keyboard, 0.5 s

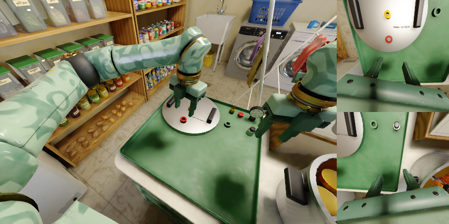R 286 294 197, 0 100 0, 98 0 -21, 54. L 58 322 330, 0 100 -1, 71 0 -70, 54. Base. Head 21 46. Camera 474, 0 72 70, 100 0 0

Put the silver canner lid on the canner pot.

R> a48 f31 w98 e8 L> a19 f24 w89 q8
